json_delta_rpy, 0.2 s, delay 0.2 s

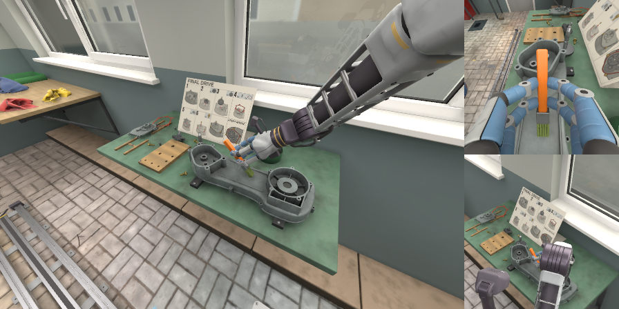R 703 419 136, -9 76 -64, 100 8 -4, 9, tips 19 -11 145, 18 14 146, -18 14 145, -18 -11 145. Base. Head 28 39. Camera 312 230 491, 68 37 -63, 48 -88 0

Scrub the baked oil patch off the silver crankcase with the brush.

{"arm": {"position": {"x": 1.1, "y": 10.0, "z": -0.1}, "grip": 0.00}}
